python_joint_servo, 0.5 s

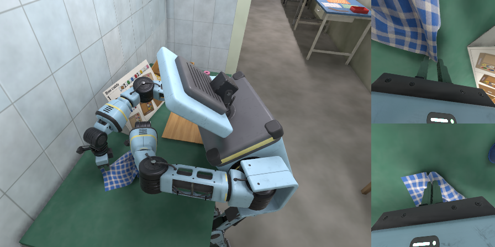R joints 126 15 -110 69 103 -75 43, 608 -98 51, -1 1 -100, 14 -99 -1, 2. L joints 120 -14 -104 76 90 -57 100, 428 -226 29, 5 -33 -94, 14 -93 34, 22. Torso joints 373. Base. Camera 371 554 912, -15 -71 -68, -98 18 3
right.servo_j([2.196, 0.269, -1.919, 1.202, 1.804, -1.313, 0.746])
right.gripper.move(0.002)
left.servo_j([2.088, -0.250, -1.821, 1.322, 1.577, -0.989, 1.738])
left.gripper.move(0.022)
torso.move(0.373)
base.move(0.000, 0.000, 0.000)

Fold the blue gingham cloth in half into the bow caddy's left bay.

right.servo_j([2.195, 0.266, -1.918, 1.195, 1.804, -1.314, 0.742])
right.gripper.move(0.000)
left.servo_j([2.136, -0.246, -1.763, 1.326, 1.613, -1.054, 1.731])
left.gripper.move(0.036)
